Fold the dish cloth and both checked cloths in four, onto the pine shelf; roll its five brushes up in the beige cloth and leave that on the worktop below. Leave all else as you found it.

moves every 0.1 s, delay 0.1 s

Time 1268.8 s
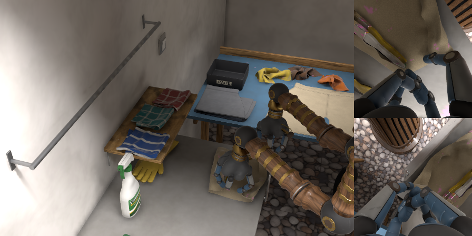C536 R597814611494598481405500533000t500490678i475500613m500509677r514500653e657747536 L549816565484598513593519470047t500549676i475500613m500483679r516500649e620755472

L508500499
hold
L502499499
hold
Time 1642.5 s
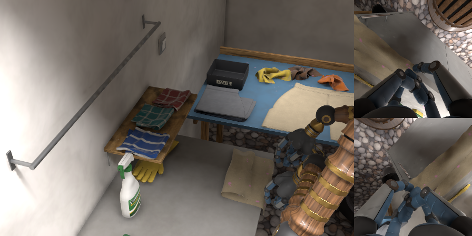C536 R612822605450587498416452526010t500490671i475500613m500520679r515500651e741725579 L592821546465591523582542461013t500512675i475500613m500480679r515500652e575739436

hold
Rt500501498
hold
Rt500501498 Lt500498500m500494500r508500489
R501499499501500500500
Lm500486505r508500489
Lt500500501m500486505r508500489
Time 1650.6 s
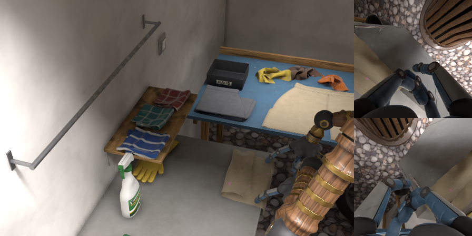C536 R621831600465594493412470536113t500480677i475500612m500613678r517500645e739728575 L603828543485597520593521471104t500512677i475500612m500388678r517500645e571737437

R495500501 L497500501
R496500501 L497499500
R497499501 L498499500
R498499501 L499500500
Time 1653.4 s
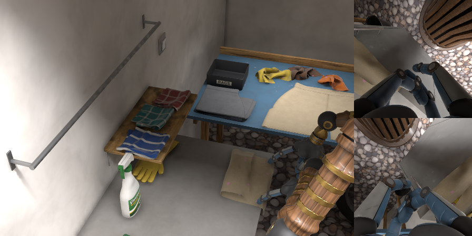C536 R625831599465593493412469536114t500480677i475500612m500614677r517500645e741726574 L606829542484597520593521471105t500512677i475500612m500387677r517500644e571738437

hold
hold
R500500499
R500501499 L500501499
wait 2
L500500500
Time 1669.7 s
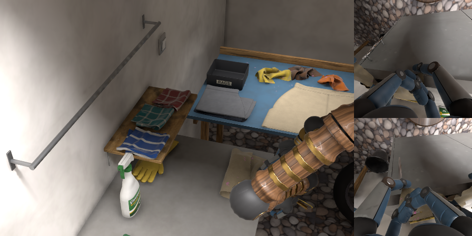C536 R604832599456590499418459461092t500480677i475500612m500592678r517500645e732730600 L587834554467587536526546415086t500512677i475500612m498406678r517500644e549725460

L495501496498506501500
L496501497498505500500
L495501497499504500500r507500489
L494502497499503500500r507500489
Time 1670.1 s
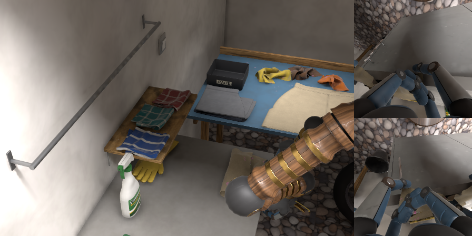C536 R604832599456590499418459461092t500480677i475500612m500592678r517500645e732730600 L585833553469587539518545413086t500512677i475500611m499406678r518500644e545721460

L495502498499502500500r507500489
R500500499500500500500 L500500500500499500500r507500489
L500501501500498499500
L500501500
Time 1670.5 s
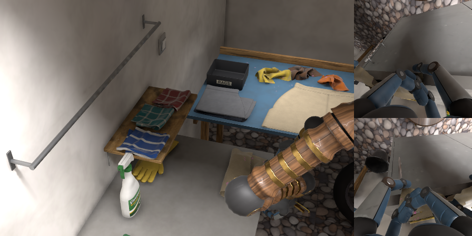C536 R604832599456590498418459461092t500480677i475500612m500592678r517500645e732730600 L585833553468587539518546413085t500512677i475500611m499407678r518500643e545721460

Lr507500489
hold
hold
L499502500499498500500r507500489
L500502501499497500500
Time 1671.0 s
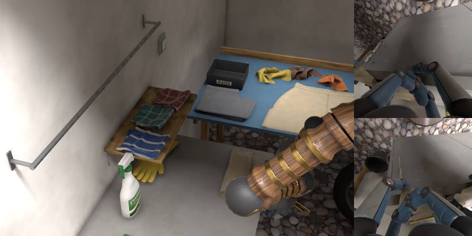C536 R604832599456590498418459461092t500480677i475500612m500592678r517500645e732730600 L585833553469587539519546413085t500512677i475500610m500407678r518500642e545721460

R501499499 L500502501499497499500r507500489
L500502501499497499500
L501501500499497500500
L501501500498497500500r507500489
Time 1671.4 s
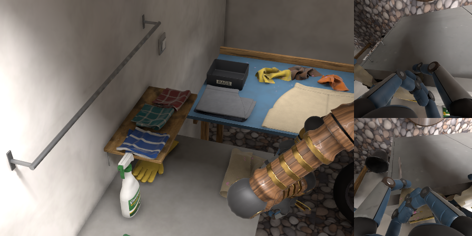C536 R604832599456590499418459461091t500480677i475500612m500591678r517500645e732730600 L585834553467587538523546414086t500512677i474500610m499407678r517500642e547723460

R501499499 L502501501498496499500
R501498499 L503500500499496499500
R501497499 L503500499499496499500
R501497499500500501500 L504500499498496499500r507500489
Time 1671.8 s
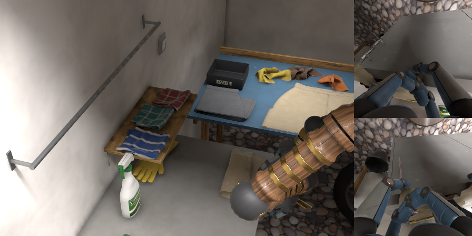C536 R604832599456590499418459461090t500480677i475500612m500590679r517500645e732730600 L586833554466587535528545415086t500512677i474500610m500406678r517500641e549725460

R501497499 L505499498498495500500
R502497499 L505499498499495500500
R504495498 L506496498500495499500r507500489
R506493498500499500500 L507492497500495499500
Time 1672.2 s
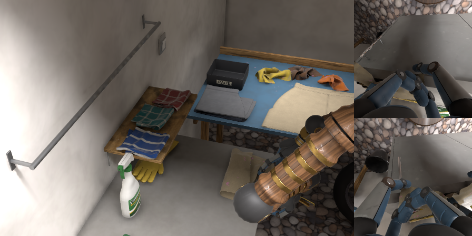C536 R605830599455589498418458461090t500480677i475500612m500590679r517500645e733729600 L588833553464588532534544417085t500512677i474500610m500407678r517500641e552727460

R508492498500498500500 L508489497500496499500
R508491498500498500500 L508489497500496499500r507500489
R505492498500498500500 L505492497501495498500
R503495499501498499500 L501495498501495498500
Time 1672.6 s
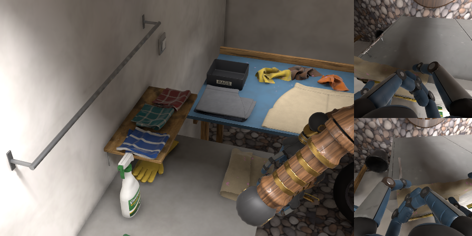C536 R608827598455589497419458459090t500480677i475500612m500590679r517500645e736726602 L591829552464588530540544420082t500512677i474500610m500410679r517500641e553729458

R501496498501497499500 L500497498501495498500
R501496498501497499500 L500497498502495498500
R501497498501498499500 L500497497502495497500
R501497497501498499500 L500497497502495497500
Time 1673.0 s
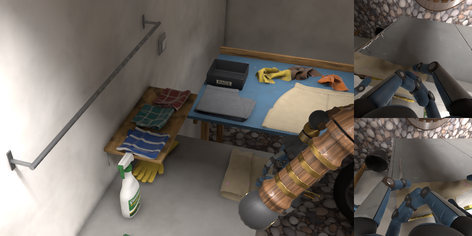C536 R608825598457590497420460455090t500480677i475500612m500590679r517500645e736726604 L591827552465589529548544424082t500512677i474500610m500410679r517500641e555729455

R501496497501497499500 L500498497502495498500
R501496498500497499500 L501498497501495498500
R500497497500498499500 L501498497501494497500
R500498497501498499500 L500498497502494497500
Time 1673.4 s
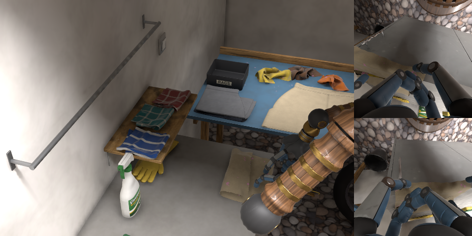C536 R609824597458591496421462452090t500480677i475500612m500590679r517500645e736725606 L591826551466590528556543429082t500512677i474500610m500410679r517500641e556730452

R500498497501497499500 L499498497502495497500
R500497496501497499500 L500498497502495497500e500499495
R500497497501498498500 L500499497502494497500
R501498497501498498500 L500499497502494497500
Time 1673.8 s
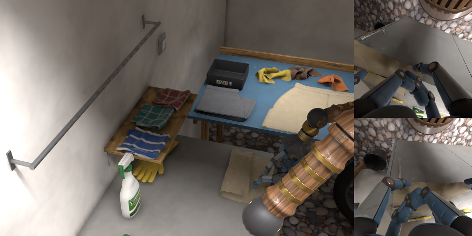C536 R608823596460591495423463448090t500480677i475500612m500590679r517500645e735726607 L590826550468591528563542435082t500512677i474500610m500410679r517500641e557730449

R500499497501497499500 L500499497502495497500
R500499496501497499500 L499499497501495498500
R500499496501497499500 L500499497501494498500
R500499497501497499500 L500499498502494497500
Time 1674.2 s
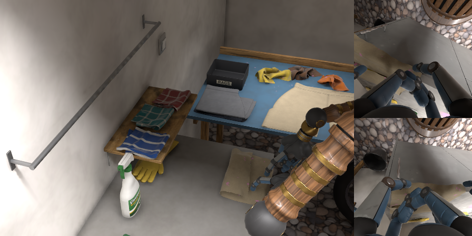C536 R608823595463593495424466444090t500480677i475500612m500590679r517500645e734726609 L590825549470591527571541442082t500512677i474500610m500410679r517500641e558731446

R500499497 L500499498502494498500
R500499496500499499500 L500500498502494498500
R500499495 L500500498502494499500
R500499495 L500499498501495499500
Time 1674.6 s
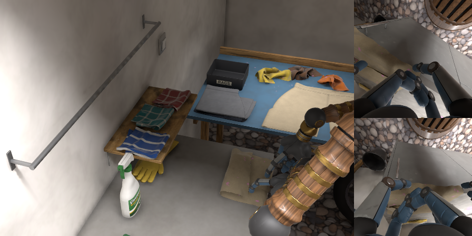C536 R608823594464593495425468442090t500480677i475500612m500590679r517500645e732727610 L590825548471592527577540450082t500512677i474500610m500410679r517500641e560732443

R500500495501499500500 L501499498501494499500
R499500495 L501500498502494499500
R499499494 L500500498502494500500
R499499493500499499500 L500500498502495500500
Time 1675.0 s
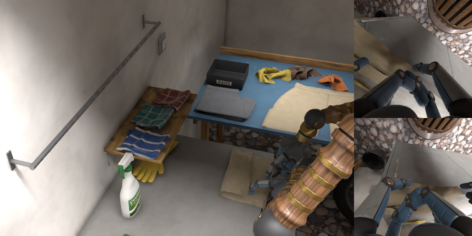C536 R607823592464593495426468441090t500480677i475500612m500590679r517500645e732728609 L590825548469592526582539459082t500512677i474500610m500410679r517500641e563733441

R499500494 L501500498501495499500
R499500494 L500500499501495499500
R499499494501499500500 L500500499502494499500
R499499494 L501500499502495499500
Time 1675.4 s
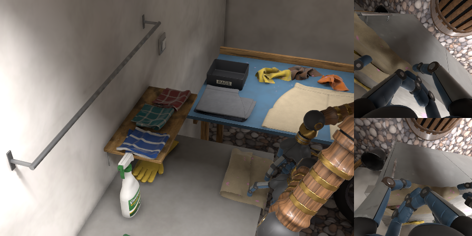C536 R607823589465594495426469440090t500480677i475500612m500590679r517500645e731729609 L589826547468591526586539467082t500512677i474500610m500410679r517500641e566735440

R500500493 L501499499501495500500
R500500493 L500499498501495500500
R499499494500499499500 L500500498501496500500
R499499494 L500500499501496499500
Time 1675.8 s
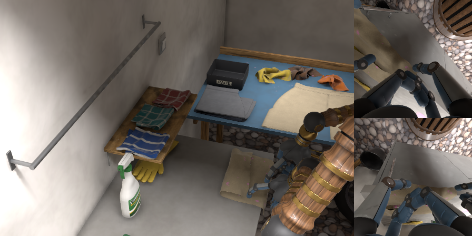C536 R606823586465594495427470439090t500480677i475500612m500590679r517500645e730730608 L589825547467591525588539474082t500512677i474500610m500410679r517500641e568736439

R499500494 L500500499501495499500
R499500494 L501500499501496500500
R499499494501500500500 L502500499501496500500
R499499494 L501500499501496499500
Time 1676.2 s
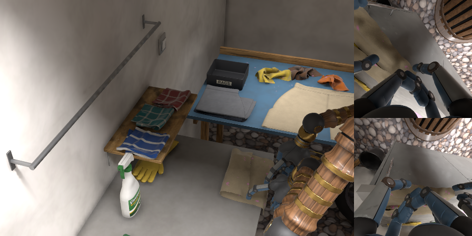C536 R605823584466594495427470439090t500480677i475500612m500590679r517500645e728731607 L589826547467591524590538480082t500512677i474500610m500410679r517500641e570737438

R499500494500499500500 L500500499501497499500
R499500495 L499500499501497500500
R500499496 L500500499501497500500
R500499496 L501500499501497500500
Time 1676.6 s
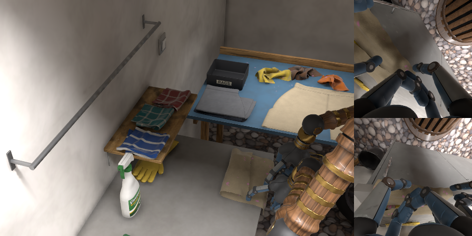C536 R604823582466594495427471438090t500480677i475500612m500590679r517500645e727732607 L589826547466591524592537486082t500512677i474500610m500410679r517500641e572738438

R500500495 L501500500501497500500
R500500496
L501500499500499500500
hold
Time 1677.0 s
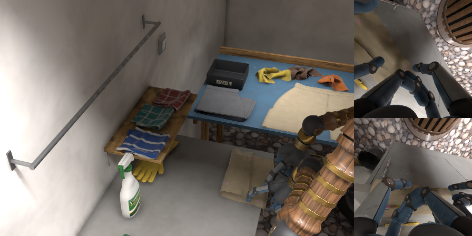C536 R604823581466594495427471438090t500480677i475500612m500590679r517500645e727732606 L589826547466591523592537489082t500512677i474500610m500410679r517500641e573739437

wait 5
L501499499
hold
hold
hold
Lm500491499
Lm500487497
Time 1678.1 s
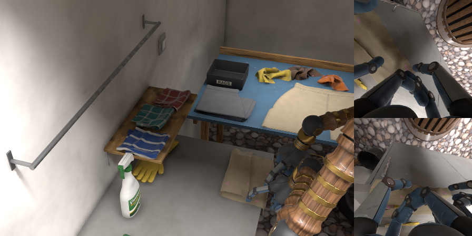C536 R604823581466594495427471438090t500480677i475500612m500590679r517500645e727732606 L589826547466591523592537490082t500512677i474500610m500410679r517500641e573739437

Lm500487497
Lm500490498
Lm500494499
Lm500495499
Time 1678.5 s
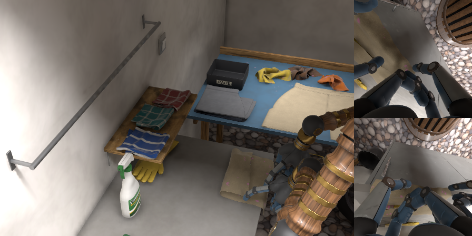C536 R604823581466594495427471438090t500480677i475500612m500590679r517500645e727732606 L589826547466591523592537490097t500512677i474500610m500395676r517500641e573739437

Lm500495499
hold
Lm500496500
Lm500496500
Lm500496499
Lm500495499
Rm500502501 Lm500495499
Rm500504501
Lm500495499
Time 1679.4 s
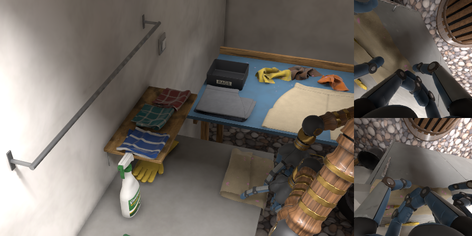C536 R604823581466594495427471438093t500480677i475500612m500593679r517500645e727732606 L589826547466591523592537490110t500512677i474500610m500382674r517500641e573739437

Rm500505500
Rm500505500 Lm500497499
Rm500505500
Rm500505500
Rm500505500
Rm500505500
Rm500505499
Rm500506499
Rm500506499
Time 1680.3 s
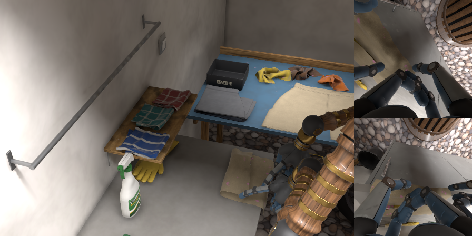C536 R604823581466594495427471438105t500480677i475500612m500605679r517500645e727732606 L589826547466591523592537490114t500512677i474500610m500378673r517500641e573739437

Rm500505499
Rm500505499 L501500500
R501501498501500499500 L501501500
R500503498 L501502499
R500504498 L500503499
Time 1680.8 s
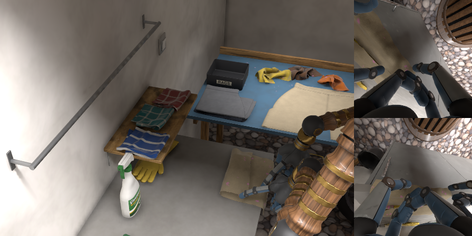C536 R604823581467594495427471438113t500480677i475500612m500613678r517500645e726733606 L589826547466591523592537490114t500512677i474500610m500378673r517500641e573739438

R500505497 L500504499
R500506497501499500500 L501505499
R500506498501499499500 L501505499
R500506498 L500505499
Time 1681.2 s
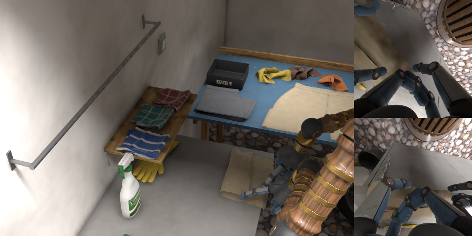C536 R604826580467594496427472437113t500480677i475500612m500613677r517500645e725734605 L589828547466591523592537490114t500512677i474500610m500378673r517500641e574739438

R500506497 L500506498
R500506497 L500505498
R500505498501500499500 L500504499
R500504498 L501504499
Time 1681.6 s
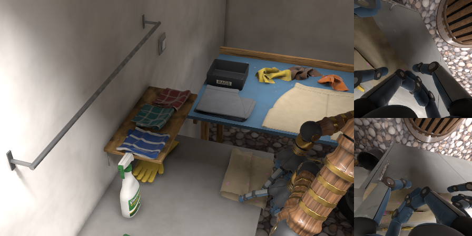C536 R603829579468595496427473437113t500480677i475500612m500613677r517500645e724735605 L589831546466591523592537490114t500512677i474500610m500378673r517500641e574739438

R501503498 L501503499
R501502499
hold
hold
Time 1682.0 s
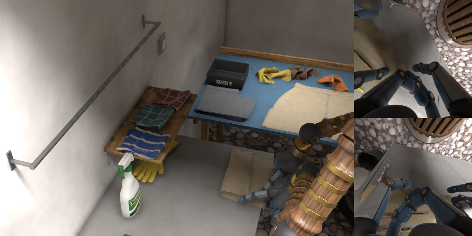C536 R603830578469595497427474437113t500480677i475500612m500613677r517500645e723736604 L589832546466591523592537490114t500512677i474500610m500378673r517500641e574739438

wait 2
R500500499
R499500500500501500500
R498500500
R497500500
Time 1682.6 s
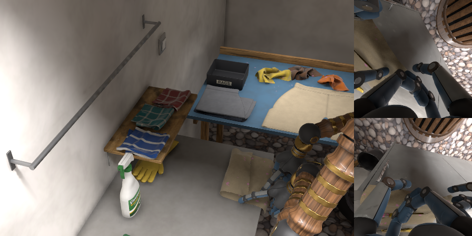C536 R603830579469595497427474437114t500480677i475500612m500614677r517500645e723736604 L589832546466591523592537490114t500512677i474500610m500378673r517500641e574739438

R496500500501501500500
R496500501
R496500501
R496500501500501500500
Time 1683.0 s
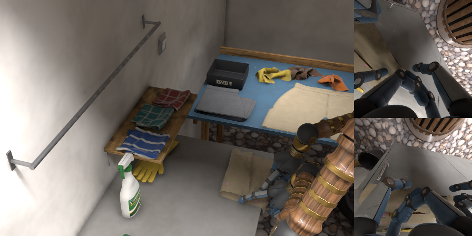C536 R601830579469595497426474438114t500480677i475500612m500614677r517500645e721737603 L588832546466591523592537490114t500512677i474500610m500378673r517500641e574739438

R496499500
R497499500
R498500500
R499500500
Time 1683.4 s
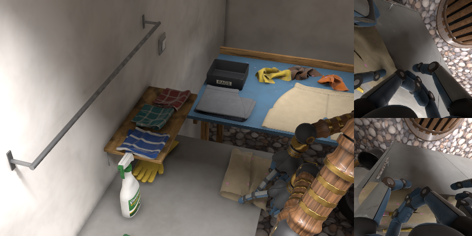C536 R599830579469595498426474438114t500480677i475500612m500614677r517500645e720738603 L588832546466591523592537490114t500512677i474500610m500378673r517500641e574739438

hold
R500500500
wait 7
L500500500
L498499501
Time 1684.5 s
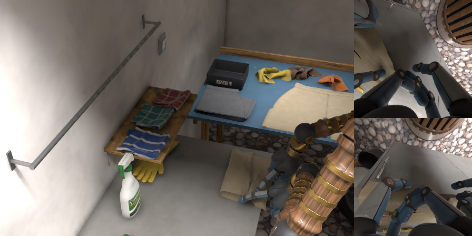C536 R599830580468595497426474438114t500480677i475500612m500614677r517500645e720738603 L589832546466591523592537490114t500512677i474500610m500378673r517500641e574739438

L497499501
L496499501
L496499501
L496498502
